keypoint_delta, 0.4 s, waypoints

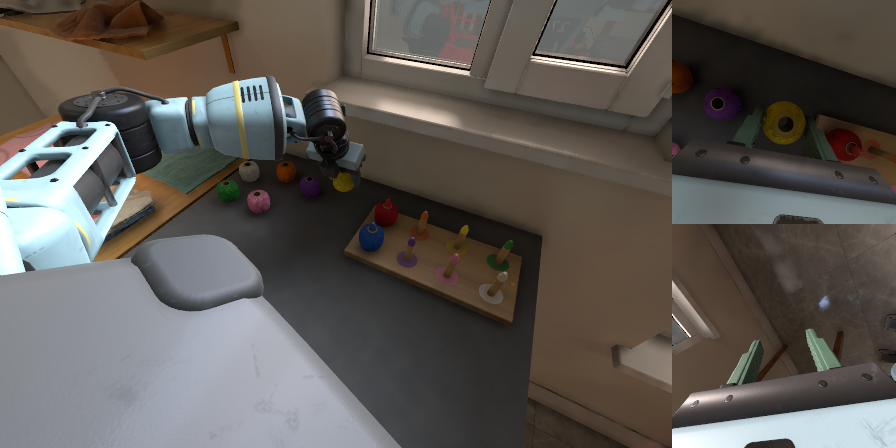R 393 609 -224, 34 87 34, -64 48 -60, 60. L 20 427 569, 20 90 38, 90 -1 -44, 54. Base. Head 46 46. Camera 1264, 0 72 70, 100 0 0

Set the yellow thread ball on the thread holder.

R500500500 L509458475498500499508500498 B500500500
